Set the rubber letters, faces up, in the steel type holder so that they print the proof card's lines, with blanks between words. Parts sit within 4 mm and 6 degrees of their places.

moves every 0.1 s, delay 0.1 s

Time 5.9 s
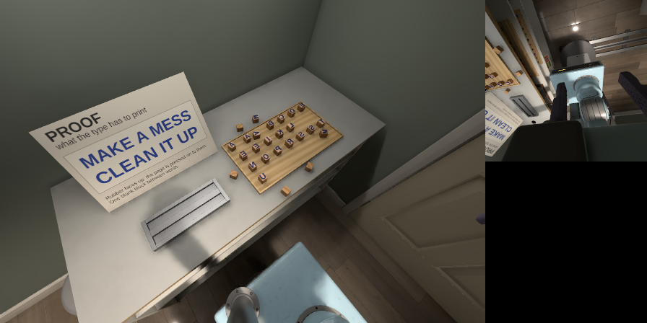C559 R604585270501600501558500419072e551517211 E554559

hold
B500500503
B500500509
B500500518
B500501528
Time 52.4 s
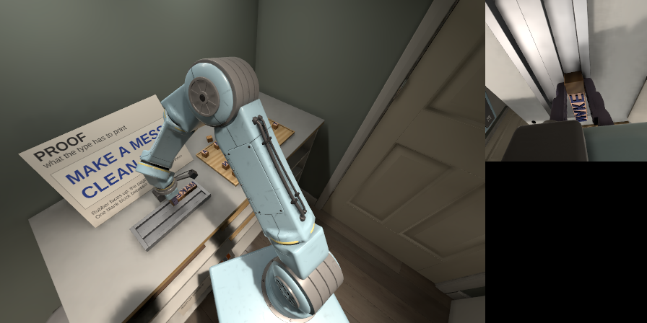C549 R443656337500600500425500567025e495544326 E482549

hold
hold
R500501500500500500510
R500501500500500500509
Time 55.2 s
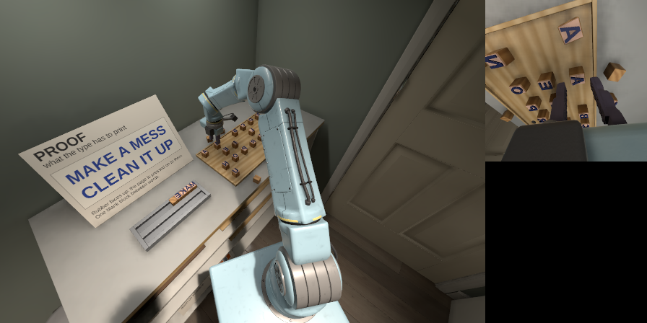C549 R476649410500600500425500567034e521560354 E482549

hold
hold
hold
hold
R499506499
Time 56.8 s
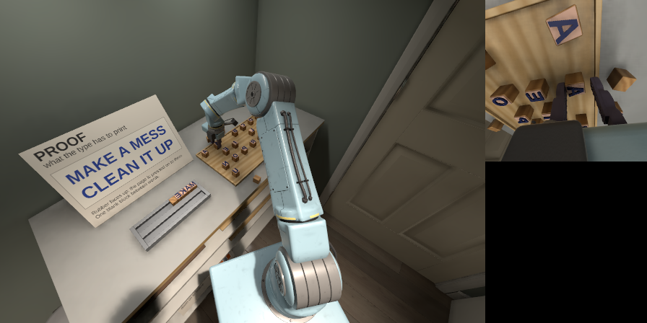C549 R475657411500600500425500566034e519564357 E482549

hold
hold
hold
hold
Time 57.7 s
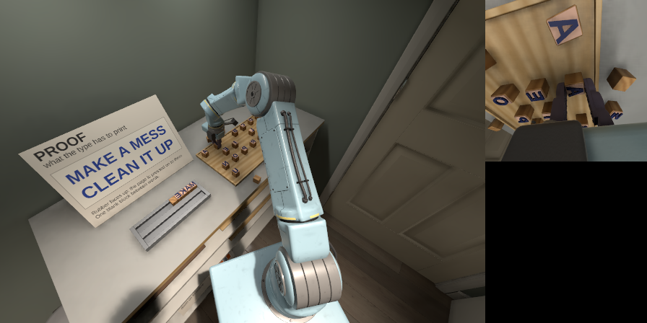C549 R475655410500600500425500566025e520562356 E482549

R496479492
R491483481
R486487469
R480491458
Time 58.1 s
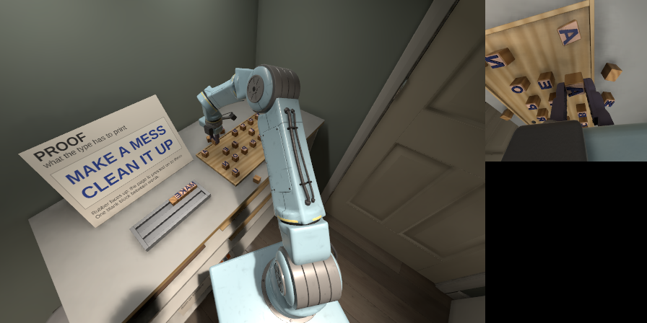C549 R473647405500600500425500566025e519555350 E482549

R476495451
R474497447
R475499447
R475500448
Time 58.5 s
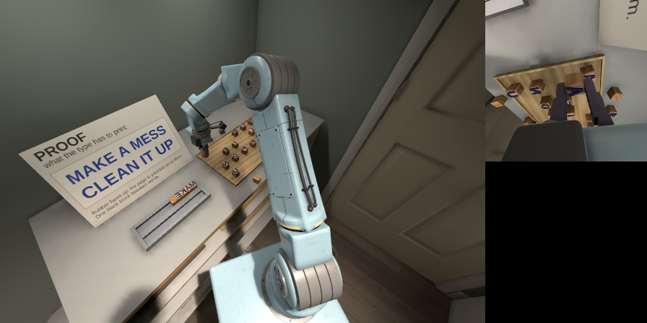C549 R462645383500600500425500566025e513547340 E482549

R475500448
R475500447
R476501448
R475503449
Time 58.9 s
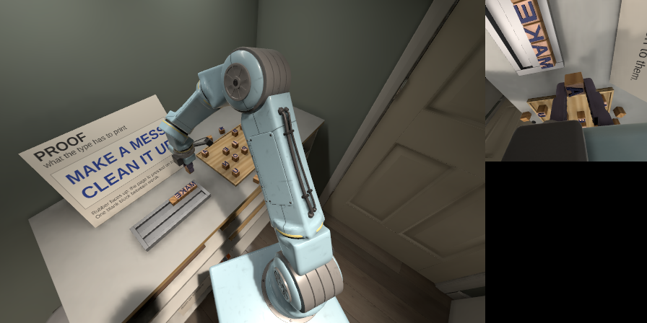C549 R453645363500600500425500566025e508543333 E482549

R475503449500501500500
R479503455
R482503462
R487502473
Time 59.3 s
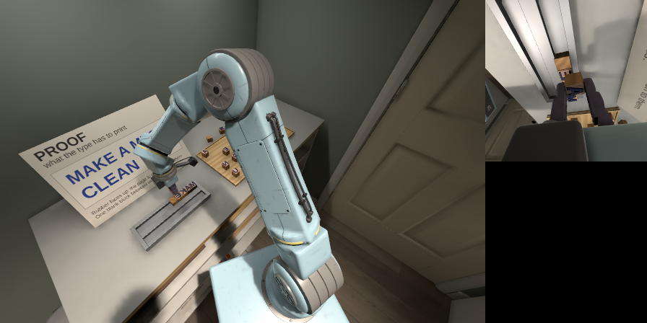C549 R442646341500600500426500567025e500541324 E482549

R492501484
R496500492
hold
R500500500
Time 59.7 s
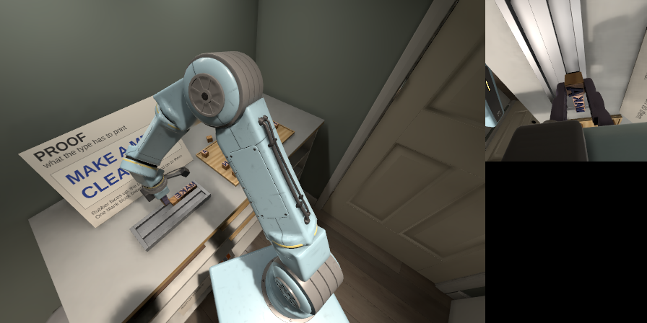C549 R438647332500600500426500567025e496540321 E482549

hold
hold
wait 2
R500504500
R500509500
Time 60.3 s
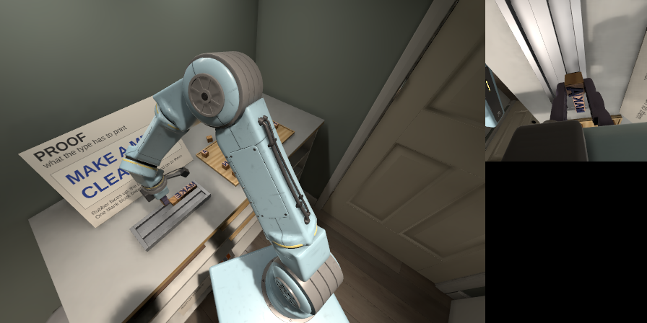C549 R438648332500600500426500567025e496541321 E482549

R500513499
R501514499
R501513500
R501512501
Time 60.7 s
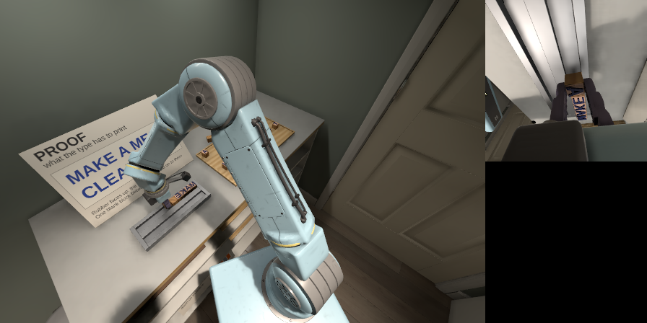C549 R438653332500600500426500567025e493543323 E482549

R501510502
R502507502
R501505502
R501504501
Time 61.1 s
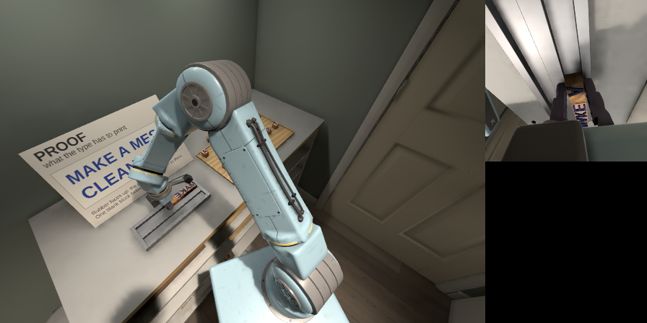C549 R439657333500600500426500567025e492545324 E482549

hold
hold
R500501500500500500510
R500501500500500500509
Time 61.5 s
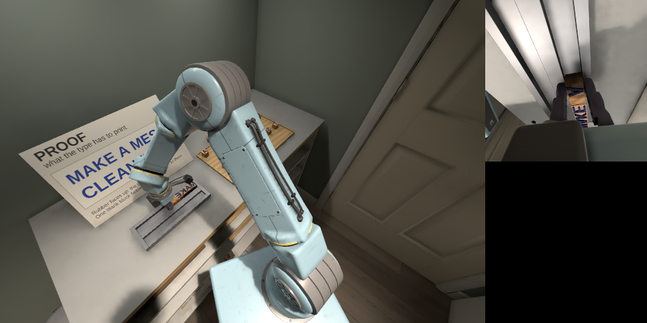C549 R439657333500600500425500567028e492545324 E482549

hold
hold
R500499500
R501496500
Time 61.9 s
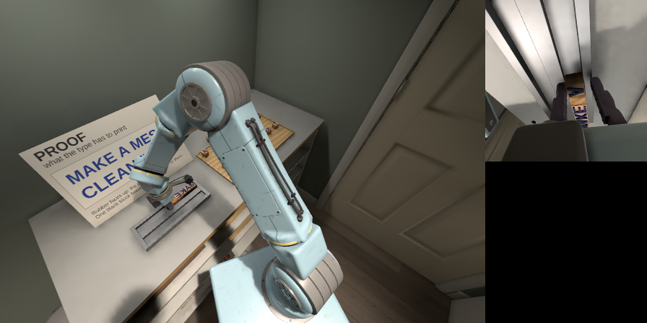C549 R439657333500600500425500567034e492545324 E482549

R501491499
R501486499
R501484502500501500500
R502486506500504500500
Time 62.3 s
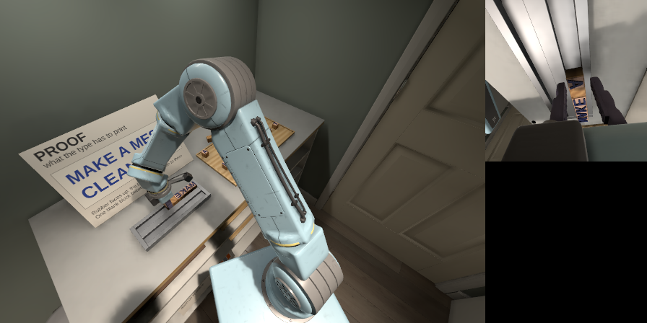C549 R439652333500600500426500567034e495542323 E482549

R505490516500510500500
R509493529500519500500
R514496542500528499500
R516497552500535499500
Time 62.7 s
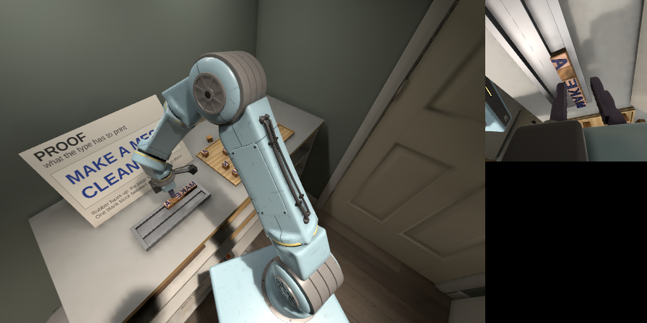C549 R443648345500600500447500585034e498542324 E482549

R517499560500539500500
R517500563500540500500
R516500563500540500500
R514500563501539499500
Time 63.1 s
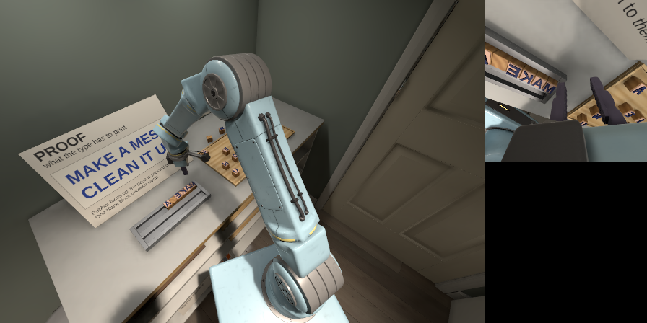C549 R451648372500600500505500600034e501546333 E482549

R512501561501537499500
R510502562501537500500
R511504564500538500500
R509505563500537500500
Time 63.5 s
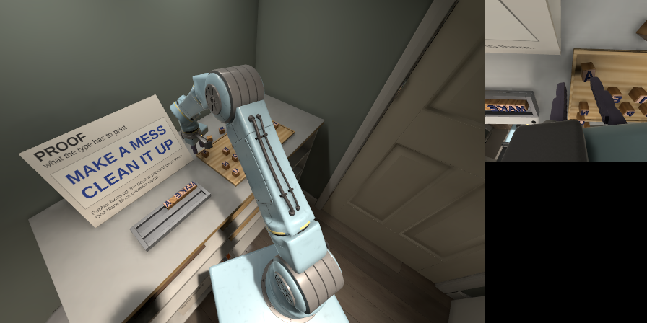C549 R455648396500600500553500585034e499554340 E482549

R507504558501535500500
R505504552501533500500
R503503539500525500500
R502503527500513500500
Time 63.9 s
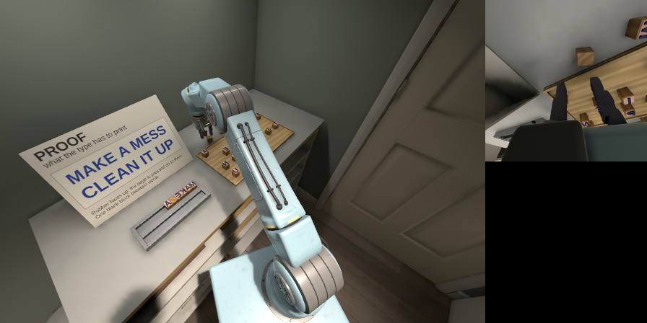C549 R458650421500600499589500545034e495574354 E482549

R502501514501504500500
R501500506501501500500
hold
hold
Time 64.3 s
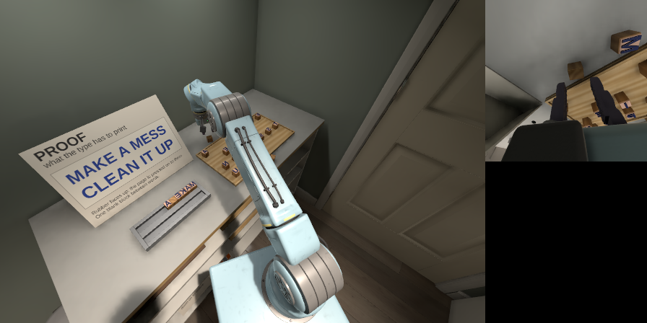C549 R458650425500600500591500541034e495577356 E482549

hold
hold
R501507500500501500500
R502514500500502500500
R502518500
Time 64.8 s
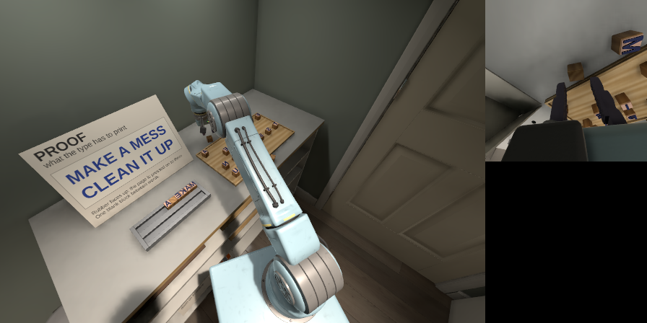C549 R459653425500600500592500540034e495578356 E482549

R501516500
R501512500
R501508500
R501504500
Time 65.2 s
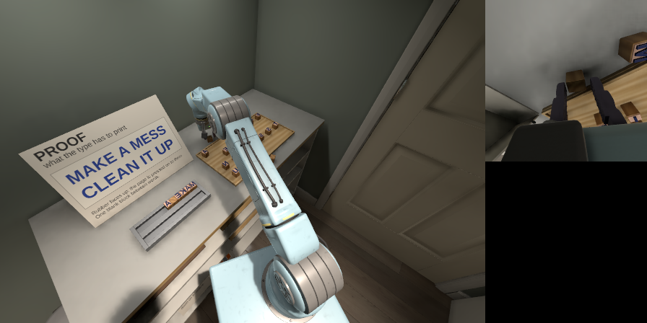C549 R459658425500600500592500540034e494580357 E482549

hold
hold
R500499500500500500466
hold
hold
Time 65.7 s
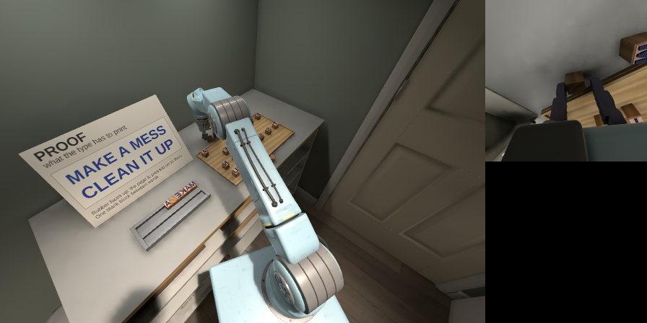C549 R459659425500600500592500540027e494580357 E482549

hold
hold
hold
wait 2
R500489500
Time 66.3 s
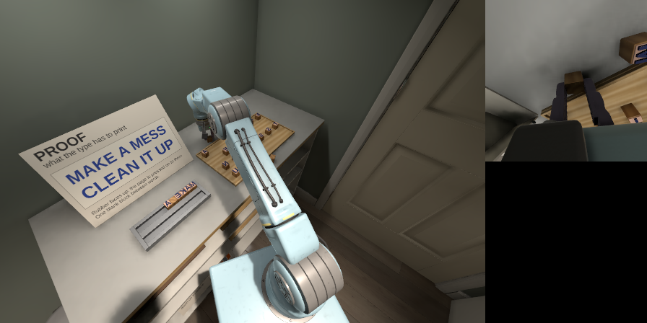C549 R459659425500600500592500540025e494580357 E482549

R500477500
R499473497500498500500
R498477491500494500500
R495482479499488500500
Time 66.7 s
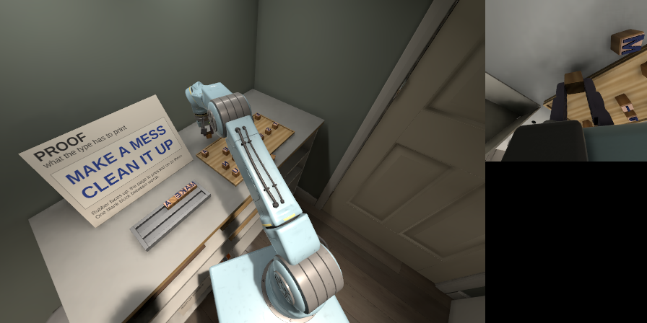C549 R459650424500600500591500542025e495574355 E482549

R491487467499481500500
R488492455500474500500
R486494447500469500500
R485496443500466500500
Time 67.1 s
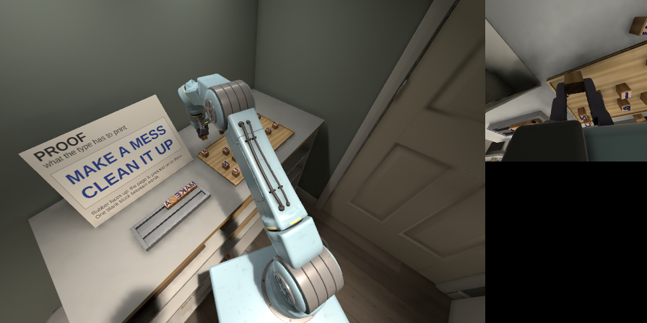C549 R455645408500600500573500569025e496560345 E482549

R485499442500465500500
R486500443499466500500
R486499444499467500500
R486499443500467500500
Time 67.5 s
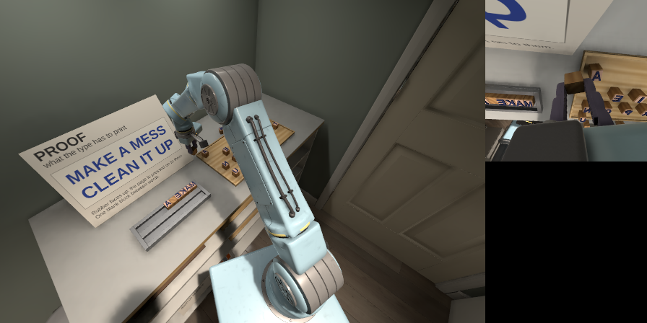C549 R449645386500600500534500594025e497551337 E482549

R485500442500466500500
R485501444499466500500
R486502445499467500500
R486502443500467500500
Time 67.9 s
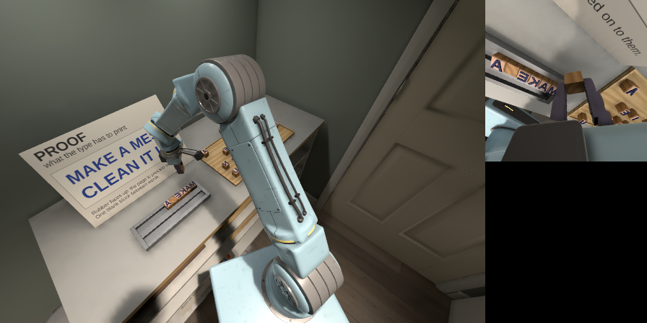C549 R442645358500600500476500597025e497543326 E482549

R486503445500467500500
R488503451499469501500
R490503459499473500500
R493502472500483500500
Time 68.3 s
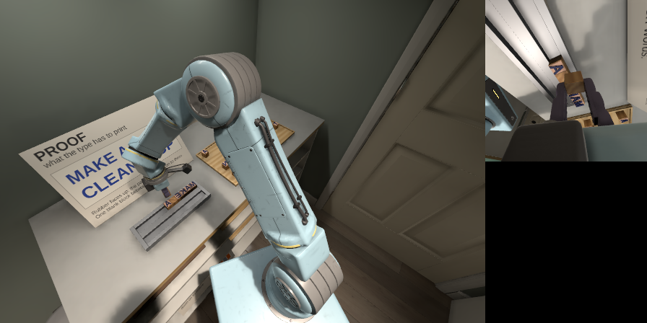C549 R437646335500600500434500575025e494541320 E482549

R495501482500492500500
R498500492
hold
R500500500
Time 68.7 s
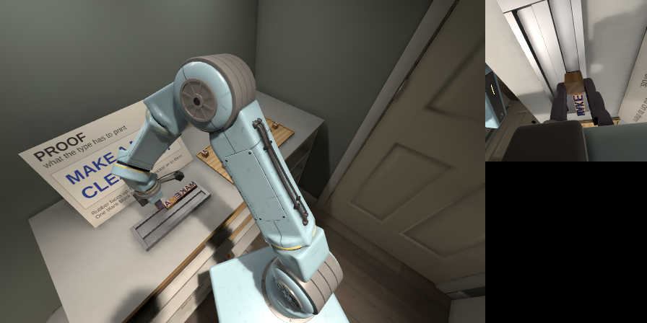C549 R435647328500600500425500566025e493541318 E482549

hold
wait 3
R500504500
R500508500
R500512500
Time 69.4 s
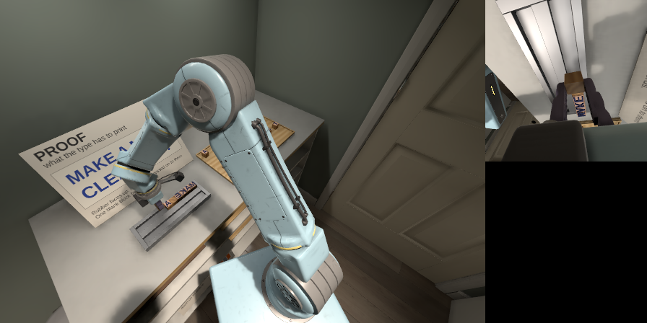C549 R435648328500600500426500567025e493541319 E482549

R500514500
R500514500
R500512500
R501510501
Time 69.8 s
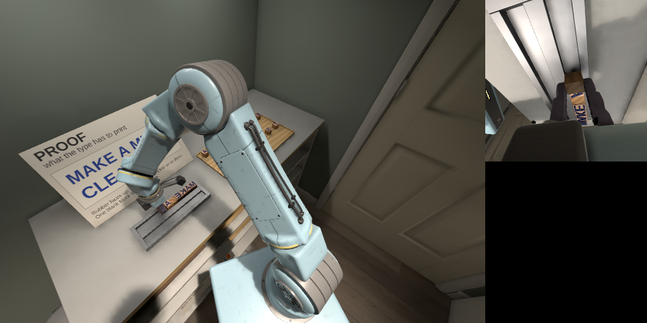C549 R435653328500600500426500567025e490543320 E482549

R502508502
R502505502
R501504501
hold
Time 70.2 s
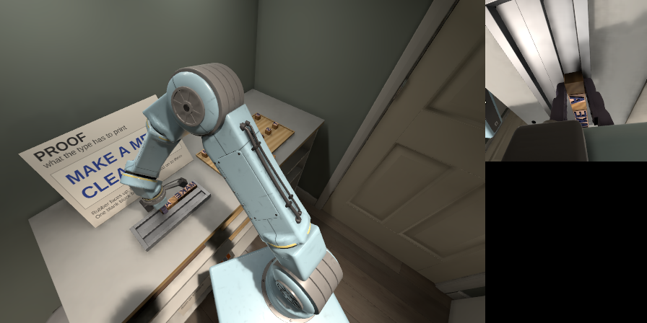C549 R435657329500600500425500567025e489545322 E482549

hold
R500501500500499500510
R500501500500499500509
hold
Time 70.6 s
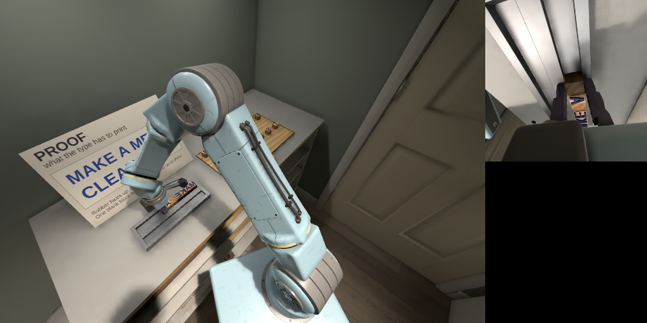C549 R435657329500600500425500566027e489545322 E482549

R500500500
R500499500
R500497500
R501494499
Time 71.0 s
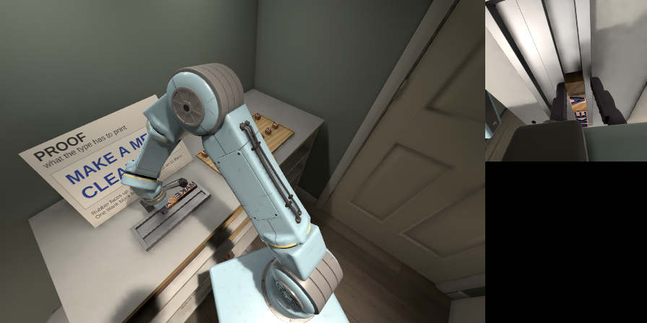C549 R435656329500600500425500566034e489545321 E482549

R501488499
R500484501500501500500
R501485504500502500500
R503489509500505500500
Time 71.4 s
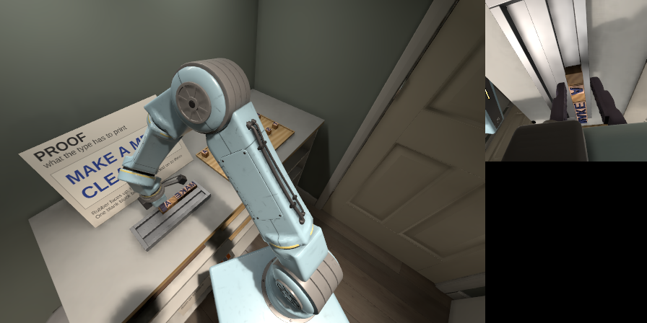C549 R436651329500600500426500567034e491543320 E482549

R507493521500511500500
R511495534500517500500
R515497547500523500500
R518498553500527500500
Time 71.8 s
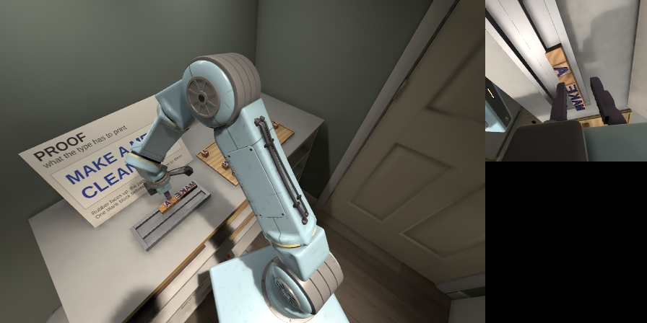C549 R439648341500600500440500580034e495542322 E482549

R519500557500528500500
R519500557500528500500
R518500557500528500500
R519500559500529499500
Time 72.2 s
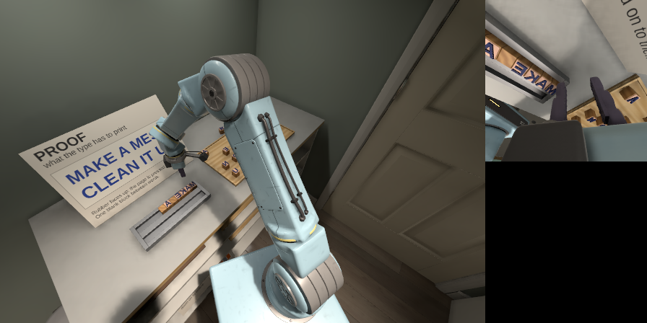C549 R448648365500600500479500598034e500545330 E482549

R519501559500530499500
R519501558501529500500
R519501558501529500500
R520501558500529500500
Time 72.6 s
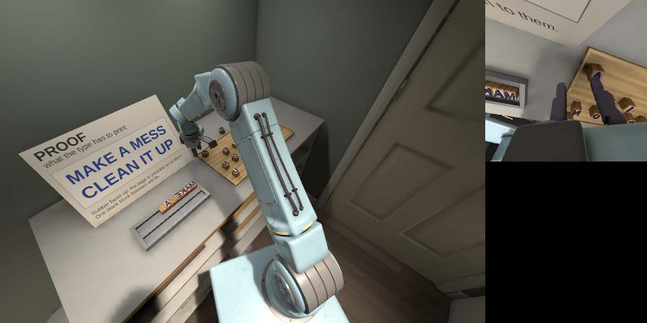C549 R456648391500600500524500597034e501551339 E482549

R519501557500529500500
R519502557500529500500
R518504556500528500500
R518505554501527499500
